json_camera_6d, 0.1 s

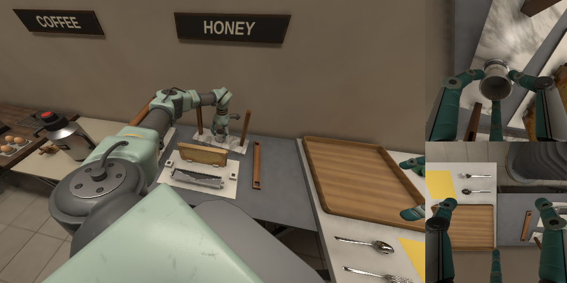R 435 113 273, 0 68 73, -75 -48 45, 142, tips 0 -82 147, 71 41 147, -71 41 147. L 49 -50 851, 0 68 73, 55 61 -57, 50, tips 0 33 147, 29 -16 148, -28 -16 148. Base. Head 41 47. Camera 676, 0 -68 -73
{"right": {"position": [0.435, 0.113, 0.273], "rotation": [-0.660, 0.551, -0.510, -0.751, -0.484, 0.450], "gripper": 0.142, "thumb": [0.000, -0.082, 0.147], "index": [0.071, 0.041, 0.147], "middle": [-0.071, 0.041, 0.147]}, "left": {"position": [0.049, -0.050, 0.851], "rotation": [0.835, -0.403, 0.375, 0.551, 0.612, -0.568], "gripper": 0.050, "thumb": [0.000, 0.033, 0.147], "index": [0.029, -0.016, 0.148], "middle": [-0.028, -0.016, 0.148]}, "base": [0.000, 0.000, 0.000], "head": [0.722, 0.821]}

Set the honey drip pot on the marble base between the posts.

{"right": {"position": [0.435, 0.113, 0.273], "rotation": [-0.660, 0.551, -0.510, -0.751, -0.484, 0.449], "gripper": 0.142, "thumb": [0.000, -0.082, 0.147], "index": [0.071, 0.041, 0.147], "middle": [-0.071, 0.041, 0.147]}, "left": {"position": [0.049, -0.049, 0.853], "rotation": [0.834, -0.404, 0.374, 0.551, 0.614, -0.565], "gripper": 0.035, "thumb": [0.000, 0.024, 0.144], "index": [0.013, -0.010, 0.143], "middle": [-0.013, -0.010, 0.143]}, "base": [0.000, 0.000, 0.000], "head": [0.721, 0.821]}
